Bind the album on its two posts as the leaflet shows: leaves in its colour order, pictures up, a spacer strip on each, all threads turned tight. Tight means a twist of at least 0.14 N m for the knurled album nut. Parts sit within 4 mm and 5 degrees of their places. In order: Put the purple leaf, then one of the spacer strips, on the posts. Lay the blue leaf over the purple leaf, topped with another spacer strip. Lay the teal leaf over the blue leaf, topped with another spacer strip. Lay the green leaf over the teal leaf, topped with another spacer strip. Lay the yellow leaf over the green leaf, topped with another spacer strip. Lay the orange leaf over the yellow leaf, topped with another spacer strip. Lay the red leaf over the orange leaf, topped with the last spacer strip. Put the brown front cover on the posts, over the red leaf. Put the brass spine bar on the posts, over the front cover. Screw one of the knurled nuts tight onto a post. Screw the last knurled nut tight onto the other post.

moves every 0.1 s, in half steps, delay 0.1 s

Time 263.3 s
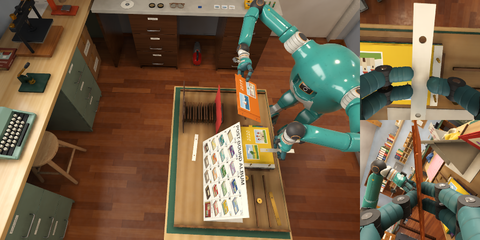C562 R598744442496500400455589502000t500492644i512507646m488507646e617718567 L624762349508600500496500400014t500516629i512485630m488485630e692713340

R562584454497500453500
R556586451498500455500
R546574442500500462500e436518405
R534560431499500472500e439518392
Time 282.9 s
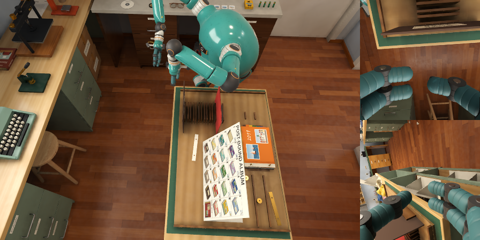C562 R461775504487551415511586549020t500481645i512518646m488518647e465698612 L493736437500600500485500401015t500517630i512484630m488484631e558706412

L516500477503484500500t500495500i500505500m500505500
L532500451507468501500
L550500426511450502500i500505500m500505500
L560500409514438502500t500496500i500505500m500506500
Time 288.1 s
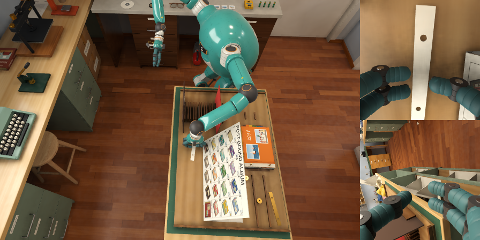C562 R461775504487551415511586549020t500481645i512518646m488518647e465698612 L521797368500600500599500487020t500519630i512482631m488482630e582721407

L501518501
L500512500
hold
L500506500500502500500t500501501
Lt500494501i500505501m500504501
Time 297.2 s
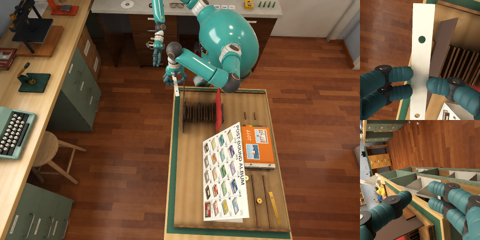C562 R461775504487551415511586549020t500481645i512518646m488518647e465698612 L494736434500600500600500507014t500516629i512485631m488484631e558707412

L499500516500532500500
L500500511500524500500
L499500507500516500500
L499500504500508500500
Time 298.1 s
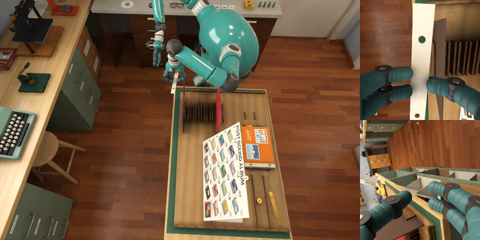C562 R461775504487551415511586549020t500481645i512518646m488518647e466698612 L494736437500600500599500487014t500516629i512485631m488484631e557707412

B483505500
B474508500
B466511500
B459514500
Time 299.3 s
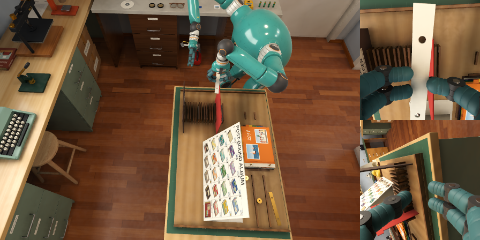C562 R526775505487550415511586549020t500481645i512518646m488518647e530698613 L558736438500600500599500487014t500516629i512485631m488485631e622707413

B436522500
B439521500
B444519500
B450517500
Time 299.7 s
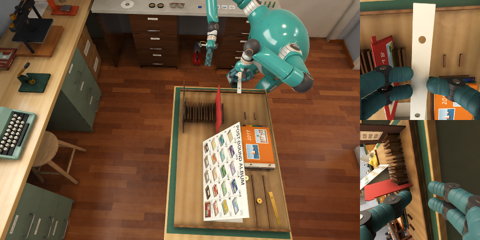C562 R554775505487550415510586549020t500481645i512518646m488518647e558698613 L587736439500600500599500487014t500516629i512485631m488485631e649707413

B456515500
B463512500
B471510500
B479507500
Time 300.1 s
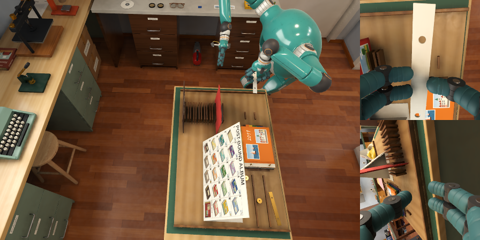C562 R571775506487550415510586549020t500481645i512518646m488518647e575698614 L604736439500600500599500487014t500516629i512485631m488485631e667707414

B487504500
B495502500
B498505500
B497512500
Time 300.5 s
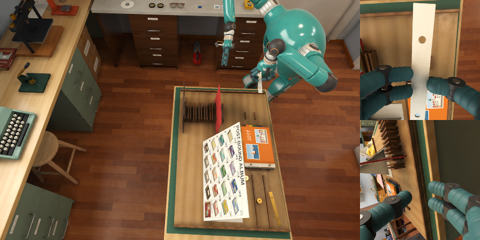C562 R575775506487550415511586549020t500481645i512518646m488518647e579698613 L607736439500600500599500487014t500516629i512485631m488485631e671707413

B493520500
B490527500
B489531500
B489533500
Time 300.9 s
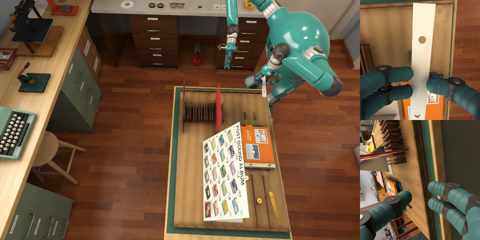C562 R582775497487550415510586549020t500481645i512518646m488518647e586698605 L615736430500600500599500487014t500516629i512485631m488485631e678707404

B489532500
B489529500
B491525500
B493520500
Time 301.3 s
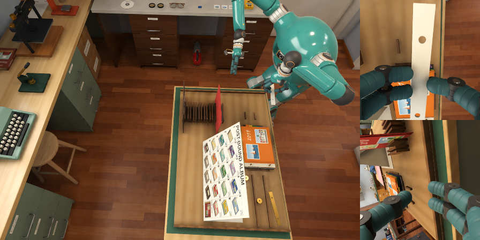C562 R590775486487551415510586550020t500481645i512518646m488518647e595698594 L623736419500600500599500487014t500516629i512485631m488485631e686707394

B496512500
hold
hold
hold
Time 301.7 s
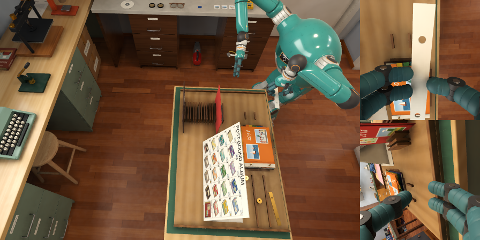C562 R592775484487551415511586550020t500481645i512518646m488518647e597698591 L625736417500600500599500487014t500516629i512485631m488485631e688707391

hold
hold
hold
hold
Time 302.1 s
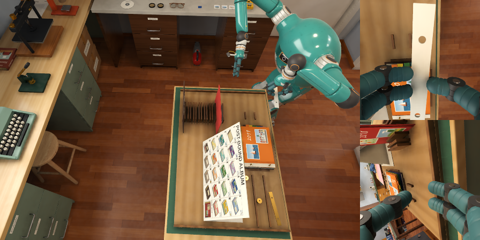C562 R592775484487551415511586549020t500481645i512518646m488518647e596698592 L625736417500600500599500487014t500516629i512485631m488485631e688707391

hold
B500503500
B500507500
B500512500
B500517500
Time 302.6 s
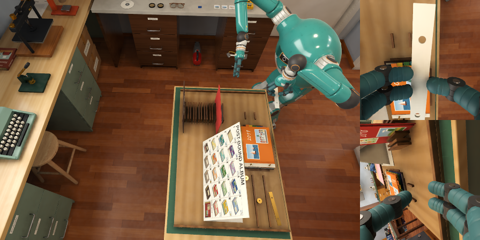C562 R593775481487550415511586549020t500481645i512518646m488518647e597698589 L626736415500600500599500487014t500516629i512485631m488485631e689707389

B499522500
B499526500
B499529499
B500531499
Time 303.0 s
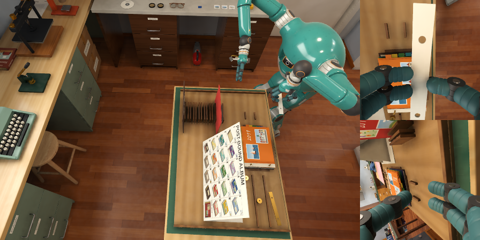C562 R597775471487550415511586549020t500481645i512518646m488518647e601698579 L630736405500600500599500487014t500516629i512485631m488485631e693707379

B500534500
B499536500
B499537500
B499537500
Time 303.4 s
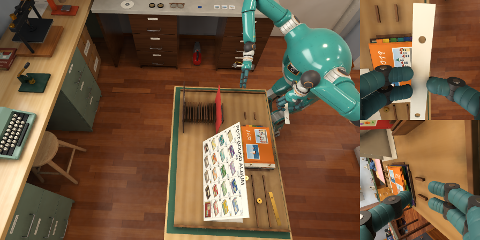C562 R602775457487551415511586549020t500481645i512518646m488518647e607698565 L635736390500600500599500487014t500516629i512485631m488485631e698707365

B500537500
B500537499
B499535499
B499533500
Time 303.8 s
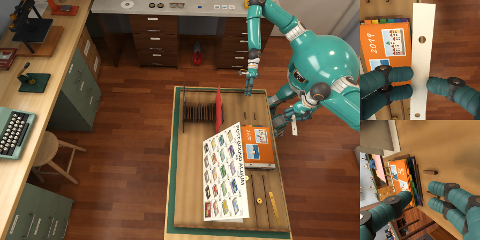C562 R607775442487551415511586550020t500481645i512518646m488518647e612698550 L640736375500600500599500487014t500516629i512485631m488485631e703707350

B499530500
B500527500
B500523500
B500519500
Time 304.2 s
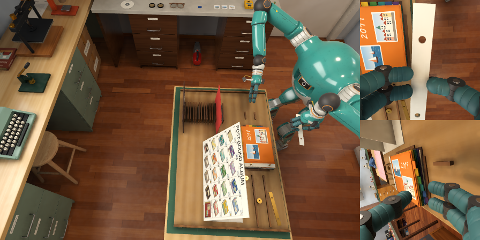C562 R612775431487551415511586550020t500481645i512518646m488518647e616698539 L644736364500600500599500487014t500516629i512485631m488485631e707707339

B499515499
B499510499
B500505500
B504504500
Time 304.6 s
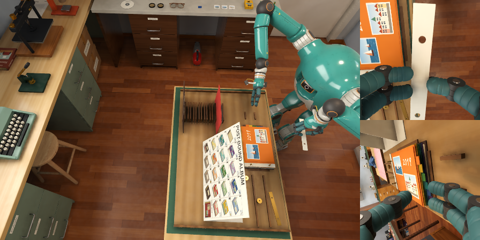C562 R613775427487551415511586550020t500481645i512518646m488518647e618698535 L646736360500600500599500487014t500516629i512485631m488485631e709707334

B511510500
B520517500
B524522500
B522520500
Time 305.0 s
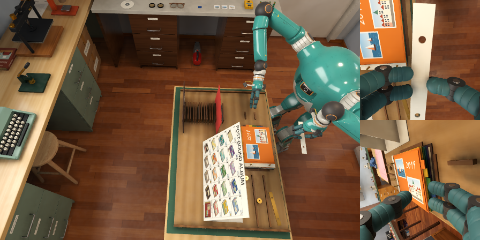C562 R609775419487551415511586549020t500481645i512518646m488518647e614698527 L641736352500600500599500487014t500516629i512485631m488485631e704707326

B514512500
hold
hold
hold
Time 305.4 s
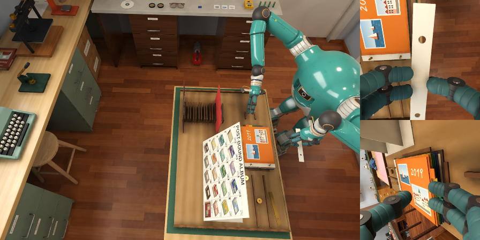C562 R606775415487550415511586549020t500481645i512518646m488518647e611698523 L639736348500600500599500487014t500516629i512485631m488485631e702707322

hold
hold
hold
hold
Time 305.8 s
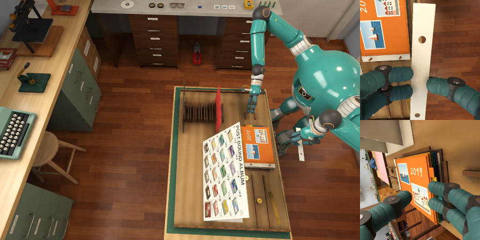C562 R606775415487551415511586549020t500481645i512518646m488518647e611698523 L639736348500600500599500487014t500516629i512485631m488485631e702707322

Lt500498499
hold
hold
R485498519498496514500t500504500i500495500m500495500e500516530 L500502500500494500500
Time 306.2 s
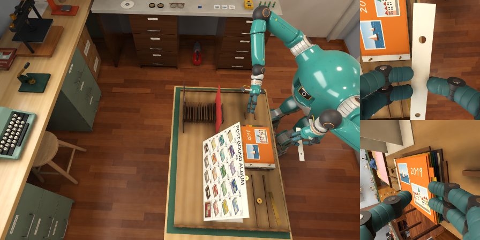C562 R606775415487551415511586549020t500481645i512518646m488518647e611698523 L639736348500600500599500487014t500516629i512485630m488485631e702707322

R470496541495490531500e502530562 L499502501500486500500
R457494561493486546500t500504500i500495500m500495500e509546587 L496504502500476500500
R450492568492482553500i500498499m500498499e518554598 L496506502500470500500
R450492565492482553500t500509496i500493497m500492497e523560598 L497506500500466500500
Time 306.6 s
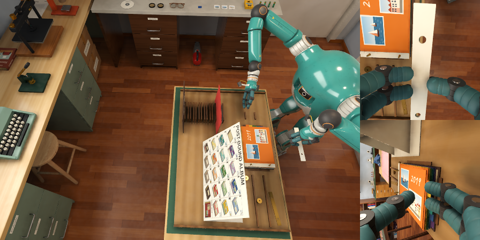C562 R598773426481541411479587545011t500485645i512513646m488513647e613706540 L638737348500600500600500503014t500516629i512485630m488485631e702707322

R454492561493484548500t500503499i500498499m500497499e527570591 L497506500500464500500
R458494554493486543500t500508497i500494498m500493498e528572581 L496506499500464500500
R466496545494490533500t500510496i500491497m500491497 L496506499500470500500
R474498533495492526500t500497501i500502501m500502501 L497506500501474501500
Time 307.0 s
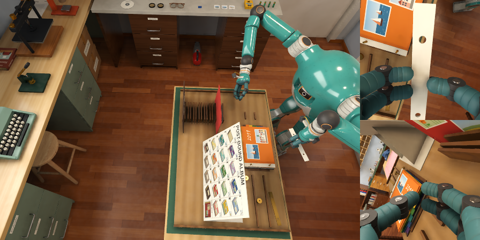C562 R589771438479530407449578537000t500494642i512507644m488506644e619720557 L637738348500600500596500528014t500516629i512485630m488485631e702707322

R476496529497492524500t500493503i500505502m500506502 L499506499501476501500
R476496529497492524500t500492504i500506503 L499506499500476500500
R473494535495492528500 L497506500500472500500
R459492552493486543500 L494508500500456500500
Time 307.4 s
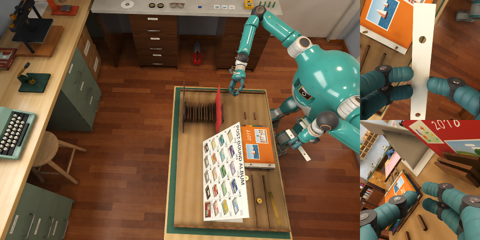C562 R583770444479523405433568532007t500487645i512511646m488511646e623723561 L637740348499600500589500546014t500516629i512485630m488485631e702707322

R447490568492482555500 L494510500500442500500
R442492577492480561500 L493512502501436501500
R442494577492480561500 L493512502501436501500
R443492573491480560500e487508491 L493512499500436500500e501498501
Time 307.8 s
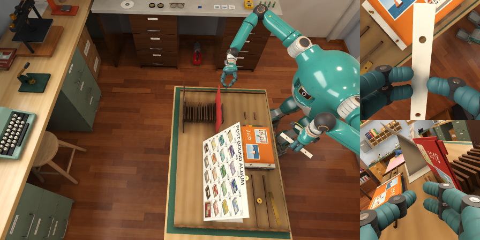C562 R571768460485509402408534517008t500487646i512512647m488511646e625724563 L636742348498600500560501580014t500516629i512485630m488485631e702708322

R447490566492482555500 L492512500500436500500e500494503
R455490554493486546500 L492512500501436501500
R468494541494490533500 L494512500501436501500
R484496520496494516500 L494512500500436500500
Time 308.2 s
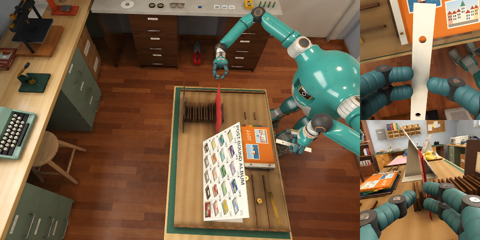C562 R561766472494501400400502506008t500487646i512512647m488511646e621726560 L634745348498600500516500599014t500516629i512485630m488485631e702707322

R496498504499498504500 L494512500500436500500
L494512500500434500500
L493512499499434501500e500494503
L492514500499436501500
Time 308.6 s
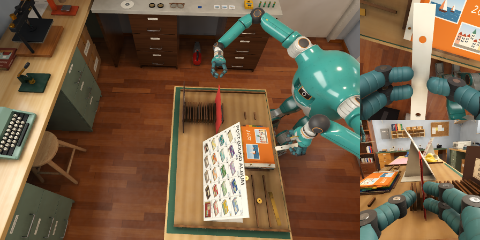C562 R561766473495500400400500505008t500487646i512512647m488511646e620727560 L632747348498600499468501595014t500516629i512485630m488485631e701707323

L493512502499436501500
L493512502500436500500
L493512502500436500500
L492512500499436501500
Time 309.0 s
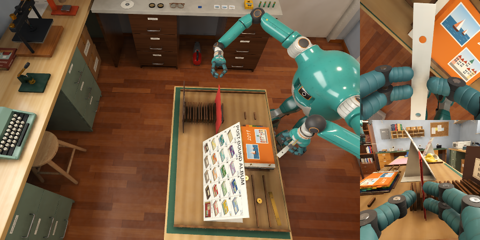C562 R561766473495500400400500505008t500487646i512512647m488511646e621727560 L631750348498600497428501570014t500516629i512485630m488485631e700707323

L493512499499436501500
L494512500500434500500e497494503
L494512500500434500500e493492504
L492510500499436501500e490494505
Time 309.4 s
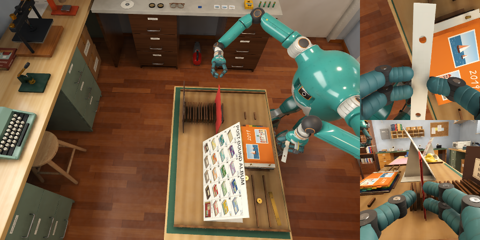C562 R561766472495500400400500505008t500487646i512512647m488511646e620726560 L629753348499600496404501528014t500516629i512485630m488485631e698706324

L492512500499436501500e490498505
L493512502500436500500e490498505
L493512502500436500500e487498505
L493512499499436499500e487496505
